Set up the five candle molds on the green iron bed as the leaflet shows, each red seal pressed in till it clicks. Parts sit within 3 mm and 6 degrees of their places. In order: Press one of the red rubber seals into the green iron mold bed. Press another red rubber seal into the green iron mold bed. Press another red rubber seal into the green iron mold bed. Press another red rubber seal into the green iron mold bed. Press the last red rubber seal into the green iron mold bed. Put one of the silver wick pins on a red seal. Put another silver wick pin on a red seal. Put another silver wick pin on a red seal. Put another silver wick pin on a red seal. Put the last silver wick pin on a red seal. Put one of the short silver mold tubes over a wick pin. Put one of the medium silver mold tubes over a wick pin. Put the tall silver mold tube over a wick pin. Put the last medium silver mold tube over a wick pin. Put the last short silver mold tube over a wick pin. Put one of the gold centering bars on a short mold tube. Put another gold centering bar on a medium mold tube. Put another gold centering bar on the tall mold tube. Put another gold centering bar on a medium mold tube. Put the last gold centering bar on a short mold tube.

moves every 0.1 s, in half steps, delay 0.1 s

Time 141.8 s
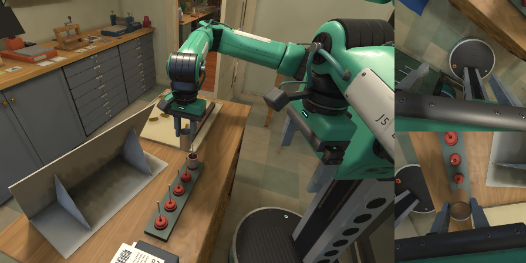C537 R495605381500600500407500537035e516550473 L552574324500600500493500600110e566543237

R504512501
hold
hold
hold
hold
hold
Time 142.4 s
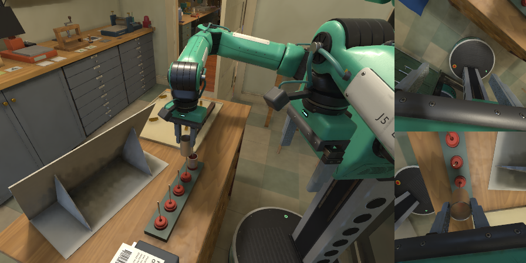C537 R496608380500600500407500536035e515553471 L552574324500600500493500600110e566543237

R501498504
hold
hold
hold
R502526500
R502554498
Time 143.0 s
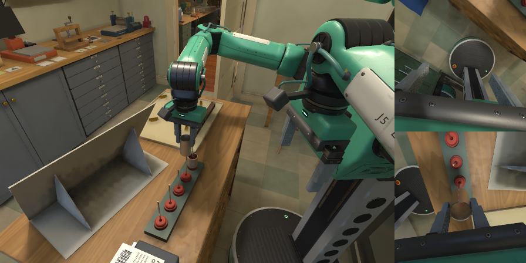C537 R495610380500600500407500536035e515554471 L552574324500600500493500600110e566543237

R504578499
R502586500
R504582503
R504568503
R504546503
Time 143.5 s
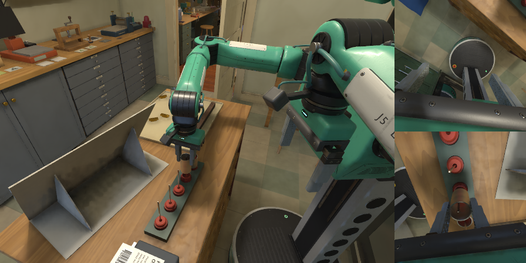C537 R496630380500600500407500536035e514564471 L552574324500600500493500600110e566543237

R502528500
R502518500
R502516502
R502510502
hold
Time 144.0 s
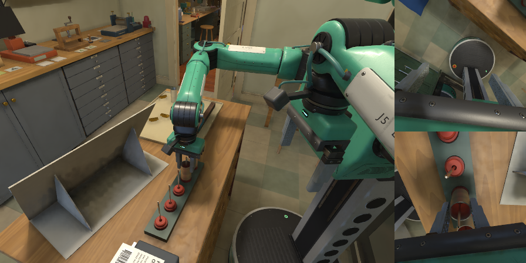C537 R496636380499600500407500536035e513568470 L552574324500600500493500600110e566543237

hold
R502506502500500498521
hold
hold
hold
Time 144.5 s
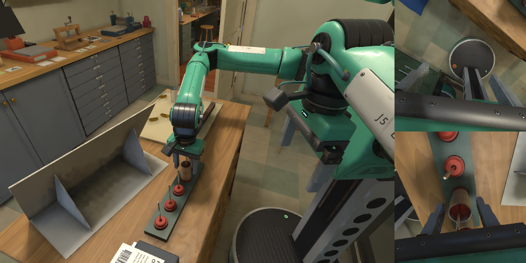C537 R495638380500600500407500536056e513569470 L552574324500600500493500600110e566544237

R502490500
R502462502
R502430502e501460504
R502406502e502444500
R505398507e505446507
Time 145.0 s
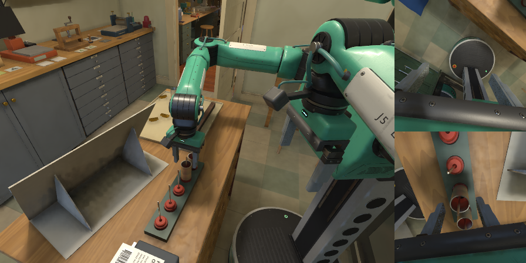C537 R495628380500600500407500536056e514565471 L552574324500600500493500600110e566543237

R518414531
R530440561
R536474586
R538498600
R532510603
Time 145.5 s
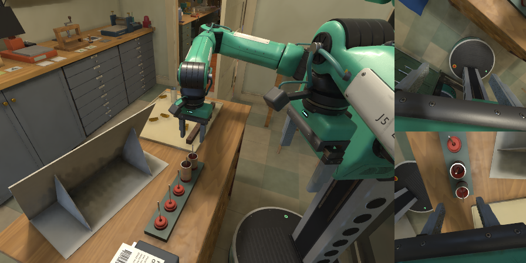C537 R502612393500600500407500536056e518555482 L552574324500600500493500600110e566543237

R525510607
R519510610e560508591
R513510611e566510590
R505510610e569510582
R499510607
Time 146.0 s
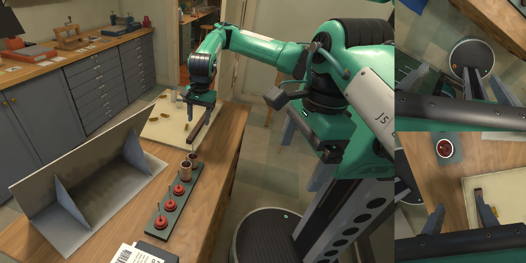C537 R507615422500600499407500536056e534558508 L552574324500600500493500600110e566543237

R493510606
R489510606
R483510607
R479508604
R475508604e557506536
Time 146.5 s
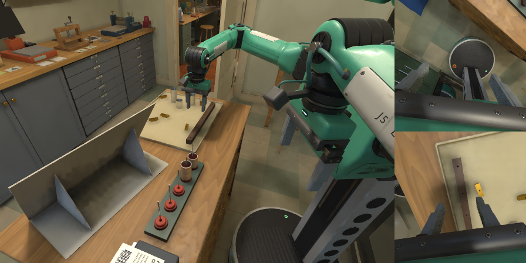C537 R503618453501600499407501536056e557562529 L552574325500600500493500600110e566543237

R473508603502500502500e552504530
R471510603e547506525
R469510603e540508520
R466508598e527504512
R462508598
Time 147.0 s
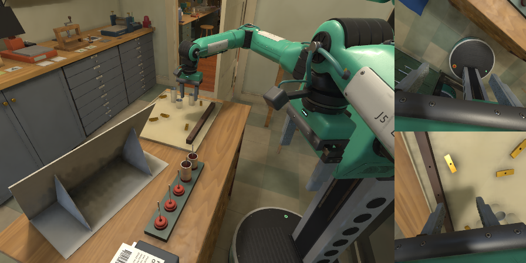C537 R495621478500600500407500536056e568564535 L552574325500600500493500600110e566543237

R460508597
R460508597
R458508597
R456508597
R454508597
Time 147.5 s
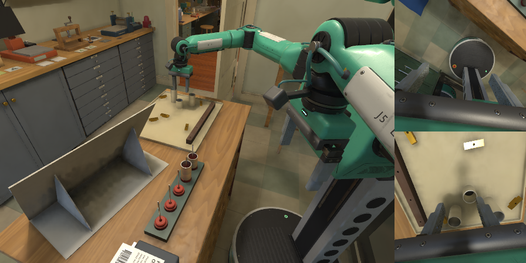C537 R484624505500600499407500536056e572565536 L552574325500600500493500600110e566543237

R453510592e475500488
R459514577e470498486
R470518558e471502488
R483510532e483504492
Re491498495
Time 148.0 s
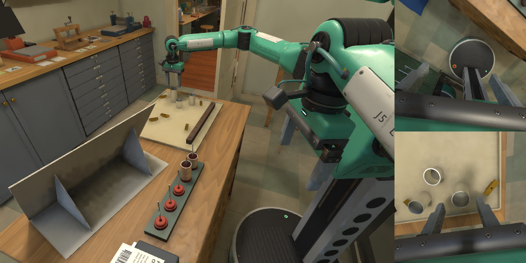C537 R473628526500600499407501536056e566566534 L552574325500600500493500600110e566543237

hold
R501496496
R501502496
R503520492
R504536486
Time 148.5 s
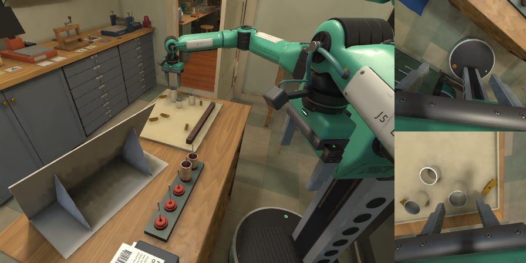C537 R473629526500600500407500536056e566565534 L552574325500600500493500600110e566543237

R503538490
R503530494
R502516498
hold
hold
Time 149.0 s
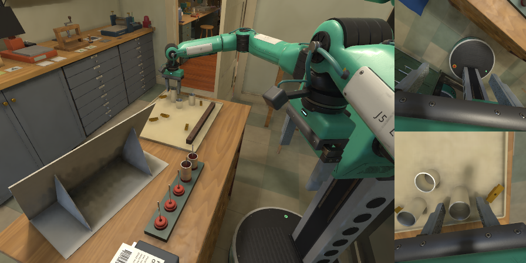C537 R473637525500600500407500536056e565568533 L552574325500600500493500600110e566543237

hold
hold
hold
R505496495
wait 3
R502498498500500500460
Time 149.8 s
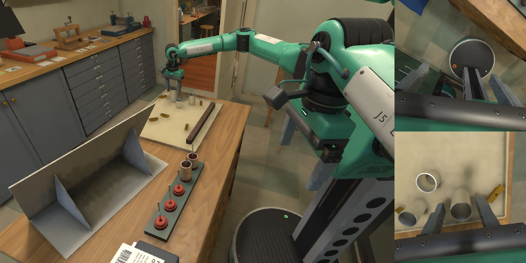C537 R474637524500600500407500536056e566568534 L552574325500600500493500600110e566543237

R502498498500500500460
R502496498500500500460
R502496498500500500490
R503482496500500500490
R503448494500500500490
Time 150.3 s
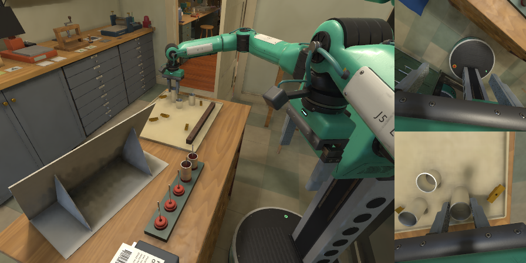C537 R474637524500600500407500536036e566568534 L552574325500600500493500600110e566543237

R506416489
R511398477
R519398462
R524406445
R528424427
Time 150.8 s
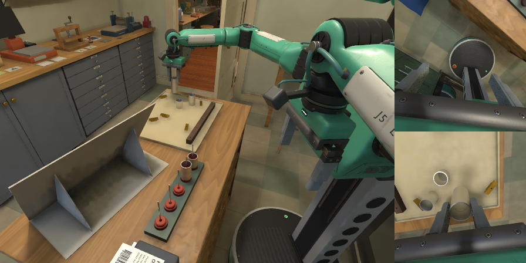C537 R476615518500600500407500537036e569562535 L552574325500600500493500600110e566543237

R531442411
R532458400e491484495
R529474393e485484492
R528486391
R526492389
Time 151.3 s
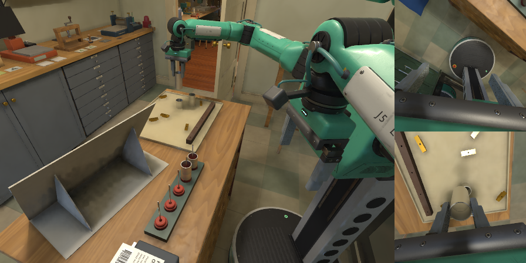C537 R484603493500600500407500536036e566559534 L552574325500600500493500600110e566543237

R522494390
R520494388
R518494389e450486469
R516494389e446482464
R514492389e441482457
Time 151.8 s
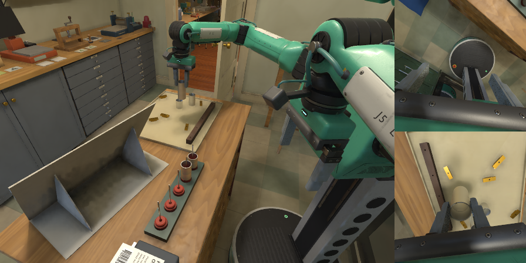C537 R488602467500600500407500536036e557557529 L552574325500600500493500600110e566543237

R512494387
R510494388
R510494388
R508494388
R505494390e437484429
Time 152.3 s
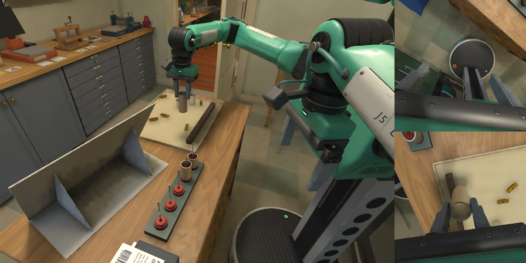C537 R491601434500600500407500536036e537553511 L552574325500600500493500600110e566543237

R505494390e440482423
R505494390
R503494389
R502494389
R502494389
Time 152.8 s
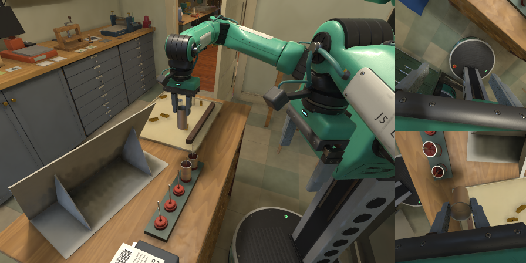C537 R491599405500600500407500537036e522549489 L552574324500600500493500600110e566543237

R502496389
R499498391e466492400
R499502393e472494401
R498508401e477502406
R499520419e483512423
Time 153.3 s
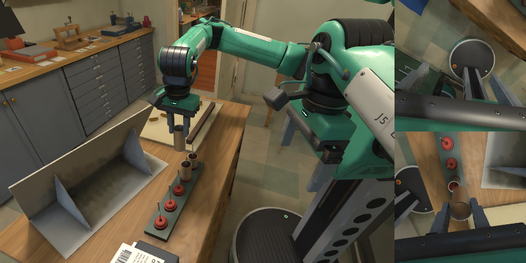C537 R490599378500600500407500537036e515547467 L552574324500600500493500600110e566543237

R500524445e489512446
R501514476
hold
hold
R501498504
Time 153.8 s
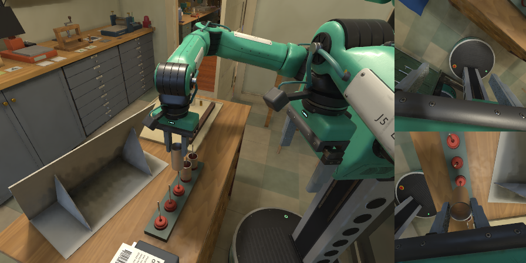C537 R490604365500600500407500536036e512549455 L552574324500600500493500600110e566543237

hold
hold
R501500504
R501500506
R501498506
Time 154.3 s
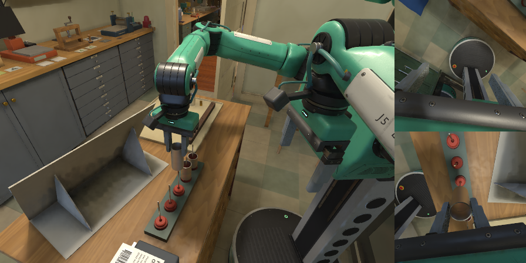C537 R490604365500600500407500536036e512549455 L552574324500600500493500600110e566543237

hold
hold
R502524500
R502552498
R502576500
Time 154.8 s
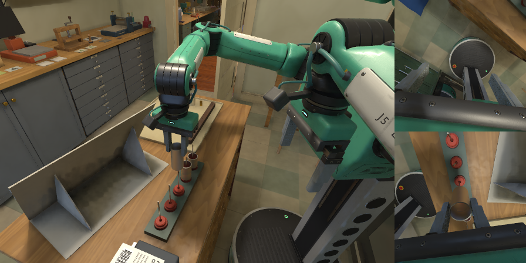C537 R490606365500600500407500536036e512550456 L552574324500600500493500600110e566543237

R504586503
R504584503
R504570503
R502546502
R502526502
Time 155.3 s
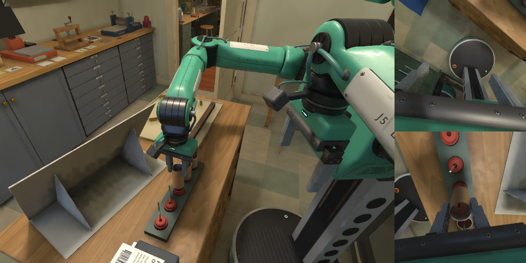C537 R490627365500600500407500536036e511561455 L552574324500600500493500600110e566543237

R502516502
R502516502
R502510502
hold
hold
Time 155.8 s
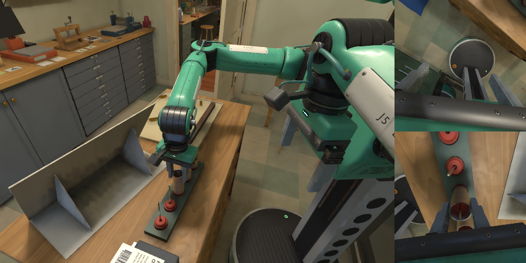C537 R490632365499600500407499536036e511564455 L552574324500600500493500600110e566543237

hold
R502506502500500500521
hold
hold
hold
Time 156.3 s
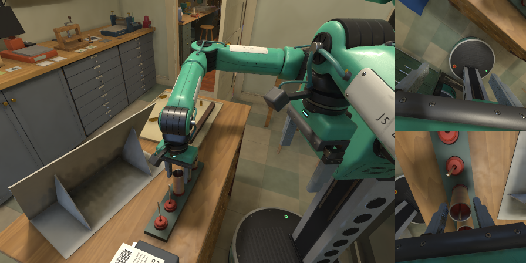C537 R490633365500600500407500536057e511564455 L552574324500600500493500600110e566543237

R504476503
R504442503
R507418511
R512410528
R520430555
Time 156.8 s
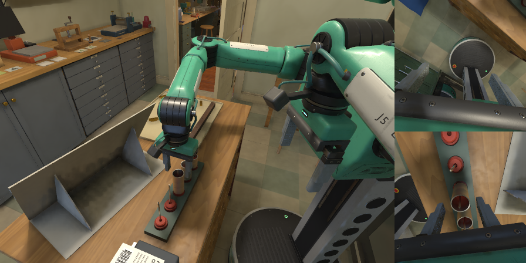C537 R491621366499600500407499536057e511557458 L552574324500600500493500600110e566543237

R530470585
R532498605e526496603
R530508613e532502603
R527510611e538506602
R523512612e544510601
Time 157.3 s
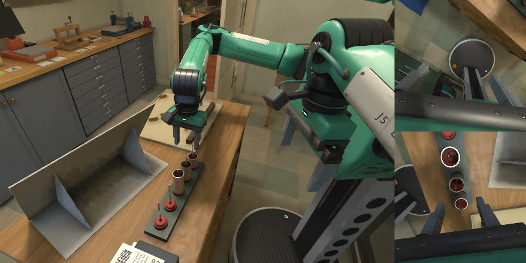C537 R497615388499600500407499536057e517555479 L552574324500600500493500600110e566543237

R519510612e551508598
R517508611
R514508613
R510508613
R508510612
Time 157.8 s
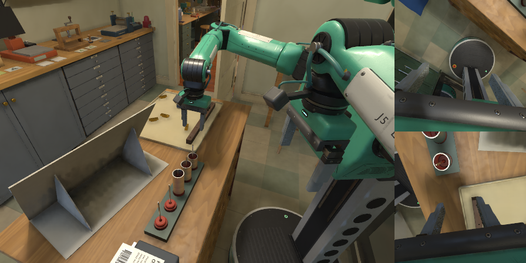C537 R502618417499600500407500536057e532557505 L552574324500600500493500600110e566544237

R506510612
R504510612e577506567
R504510614
R502508611
R500508613
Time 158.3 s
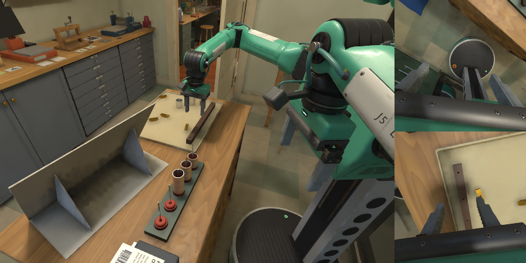C537 R503621450500600499407500536057e558561529 L552574325500600500493500600110e566544237

R498508613
R498508613
R497508611e567506530
R496508613e563502525
R495508610
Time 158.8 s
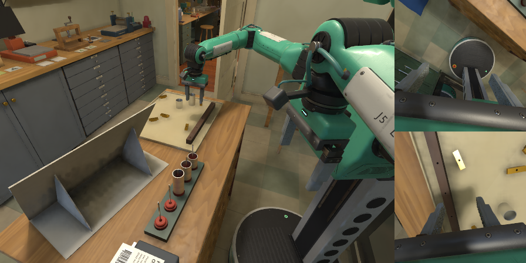C537 R502623478500600499407500536057e574564537 L552574325500600500493500600110e566544237

R495510610
R493508610
R491508610
R492518598
R496536572
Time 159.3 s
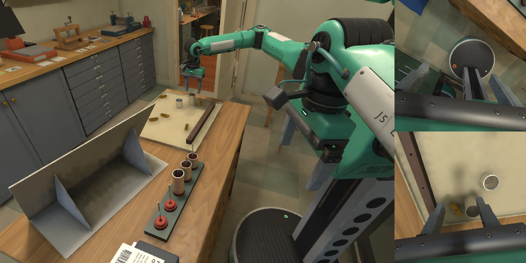C537 R500627510500600499407501536057e588566541 L552574325500600500493500600110e566543237

R498536542
R500518516
R502502500
hold
hold
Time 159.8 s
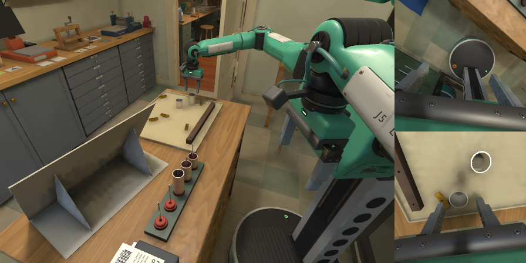C537 R499633518500600499407501536057e589567542 L552574325500600500493500600110e566543237

hold
hold
R501496494
hold
hold
hold
